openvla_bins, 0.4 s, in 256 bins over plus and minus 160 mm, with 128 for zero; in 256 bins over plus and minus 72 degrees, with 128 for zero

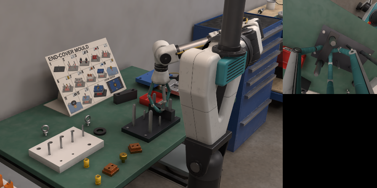R 83 75 1810, -2 90 43, -66 31 -68, 17, tips 0 -33 198, 7 3 197, -2 3 197. Base. Camera 1735, 3 -91 -42

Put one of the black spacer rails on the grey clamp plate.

127 131 129 128 128 128 37 128 128 128 128 128 128 128 128 128 128 128 128
